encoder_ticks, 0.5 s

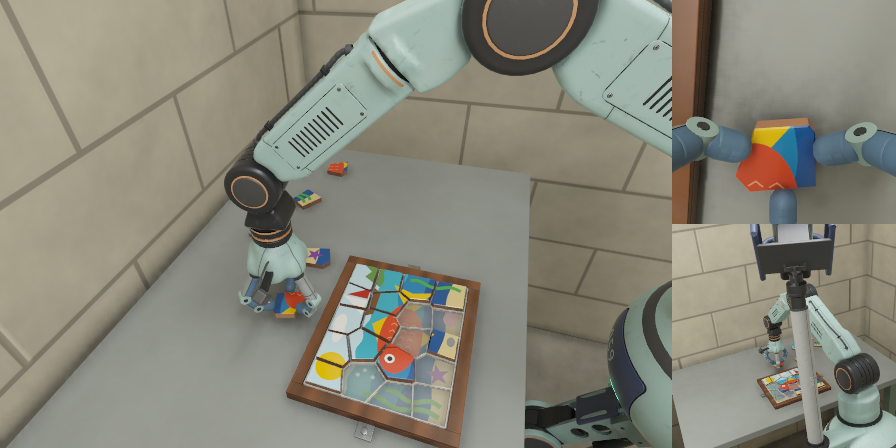R joints -6 47 78 -1 48 24, 574 66 27, -2 1 -100, 95 -30 -2, 40, tips 0 -31 133, 23 15 133, -23 13 133. Torso joints 276. Base. Camera 315 467 580, 29 -71 -64, -94 -33 -5
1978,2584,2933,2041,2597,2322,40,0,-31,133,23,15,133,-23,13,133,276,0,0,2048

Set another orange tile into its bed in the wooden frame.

1980,2502,3062,2033,2549,1974,26,0,-24,130,16,6,128,-17,9,130,276,0,0,2048
